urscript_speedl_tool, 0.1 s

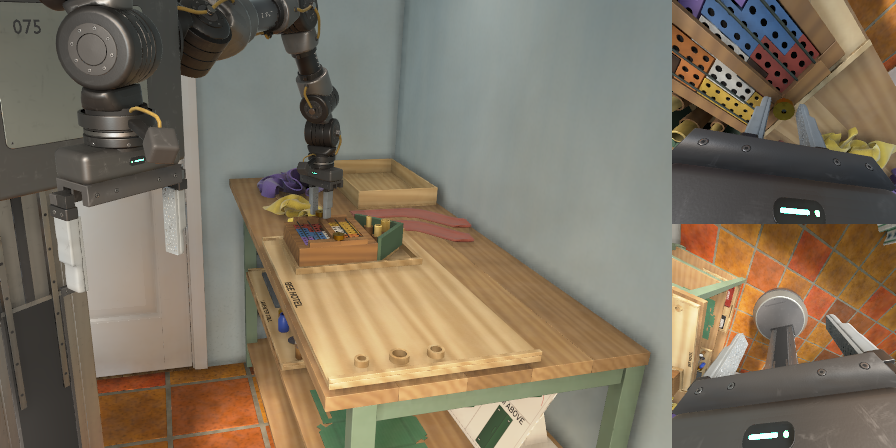R -203 246 580, 0 100 0, -56 0 -83, 110. L -24 492 1511, 0 100 0, -72 0 70, 36. Base. Camera 593, 1 33 94, 100 -3 0

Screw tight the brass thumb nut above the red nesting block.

speedl(in_tool([0.000, 0.000, 0.000, 0.00, 0.00, 0.00]), a=5) # right
rq_move(0) # right
speedl(in_tool([0.000, 0.000, 0.000, -0.04, -0.01, -2.11]), a=5) # left
rq_move(171) # left
set_base([0.000, 0.000, 0.00])
